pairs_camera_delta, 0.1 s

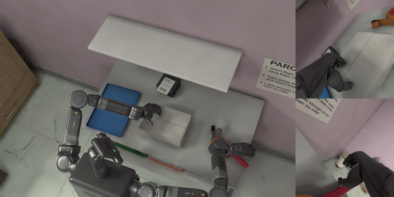R 546 294 1823, 48 40 78, 88 -26 -41, 45, tips 15 17 124, 21 76 125, 4 76 125, -12 78 122, -27 80 109. L 40 113 1944, 12 49 87, -73 64 -26, 60, tips 15 -9 124, 21 -84 125, 4 -85 126, -12 -85 121, -27 -87 109. Base. Camera 1856, -11 -49 -86

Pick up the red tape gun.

R: position x=-17 y=-9 z=-4 rotation rx=-1.6 ry=-12.7 rz=-7.0 grip=-1 thumb thumb_x=+0 thumb_y=+1 thumb_z=-1 index index_x=+0 index_y=+1 index_z=+0 ring ring_x=+0 ring_y=+0 ring_z=+0 little little_x=+0 little_y=-1 little_z=+0 | L: position x=+0 y=+2 z=+5 rotation rx=-0.1 ry=-0.1 rz=+0.1 grip=+2 thumb thumb_x=+0 thumb_y=+1 thumb_z=+1 index index_x=+0 index_y=+0 index_z=+0 middle middle_x=+0 middle_y=-1 middle_z=+1 ring ring_x=+0 ring_y=+0 ring_z=+0 | base forward=+0 left=+0 turn_left=+0.0
